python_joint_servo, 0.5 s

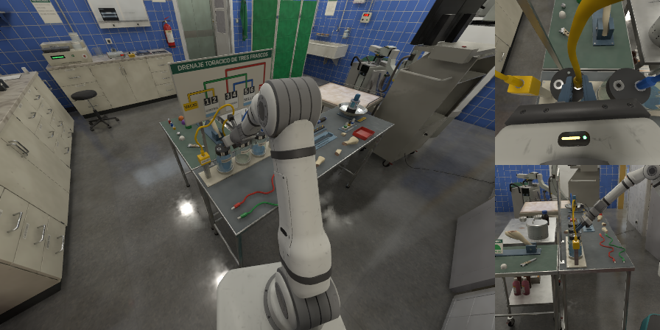R joints -7 29 104 83 20 -102, 715 154 189, 61 41 -67, 56 -83 0, 18. Torso joints 504. Base. Camera 6 139 700, 72 -10 -69, -14 -99 0
arm.servo_j([-0.120, 0.505, 1.821, 1.450, 0.344, -1.772])
arm.gripper.move(0.018)
torso.move(0.504)
base.move(0.000, 0.000, 0.000)

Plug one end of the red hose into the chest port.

arm.servo_j([-0.101, 0.463, 1.879, 1.416, 0.352, -1.796])
arm.gripper.move(0.028)
